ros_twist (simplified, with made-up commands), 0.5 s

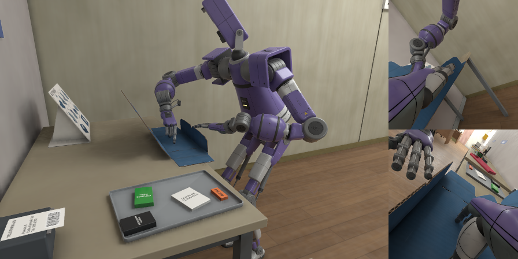R 423 -119 815, 1 0 -100, 29 96 0, 59, tips 13 -4 124, 14 97 125, 7 44 69, -10 41 62. L 275 13 807, 12 -43 -90, -25 86 -44, 29, tips 56 -104 74, 27 -143 97, 5 -153 102, -22 -146 94. Base. Camera 1020 979 1230, -53 -80 -29, -83 56 -1

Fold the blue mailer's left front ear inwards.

right_twist: {linear: {x: 0.000, y: 0.000, z: 0.000}, angular: {x: 0.00, y: 0.00, z: 0.00}}
right_gripper: {position: 0.044}
right_thumb: {thumb_x: 0.000, thumb_y: 0.002, thumb_z: 0.001}
right_index: {index_x: 0.002, index_y: -0.002, index_z: 0.000}
right_middle: {middle_x: 0.000, middle_y: 0.000, middle_z: 0.004}
right_ring: {ring_x: 0.000, ring_y: 0.000, ring_z: 0.002}
left_twist: {linear: {x: -0.050, y: 0.070, z: -0.013}, angular: {x: 0.05, y: -0.02, z: -0.07}}
left_gripper: {position: 0.029}
left_thumb: {thumb_x: 0.000, thumb_y: 0.000, thumb_z: 0.000}
left_index: {index_x: 0.000, index_y: 0.000, index_z: 0.000}
left_middle: {middle_x: 0.000, middle_y: 0.000, middle_z: 0.000}
left_ring: {ring_x: 0.009, ring_y: 0.004, ring_z: 0.006}
cmd_vel: {linear: {x: 0.000, y: 0.000}, angular: {z: 0.000}}
